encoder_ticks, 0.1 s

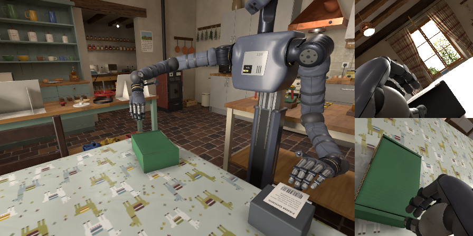R joints 75 56 -86 76 114 -54 -55, 593 -302 157, 0 0 -100, 46 89 0, 5, tips 15 37 124, 21 56 125, 4 57 125, -12 58 122, -27 60 109. L joints -23 1 32 101 124 -41 -112, 432 360 79, 86 -10 -50, -50 6 -87, 28, tips 15 -26 124, 21 -69 126, 4 -69 126, -13 -68 122, -28 -70 109. Torso joints 722. Base. Camera 974 506 433, -57 -76 -30, -80 60 -1
2901,2686,1066,2911,3345,1431,1422,5,15,37,124,21,56,125,4,57,125,-12,58,122,-27,60,109,1787,2056,2407,3193,3461,1582,774,28,15,-26,124,21,-69,126,4,-69,126,-13,-68,122,-28,-70,109,722,0,0,2048

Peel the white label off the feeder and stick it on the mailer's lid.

2900,2686,1067,2912,3345,1431,1422,5,15,37,124,21,57,125,4,58,125,-12,58,122,-27,59,109,1811,2068,2397,3176,3447,1595,782,18,15,-30,124,21,-63,126,4,-63,126,-13,-64,122,-28,-65,109,722,0,0,2048
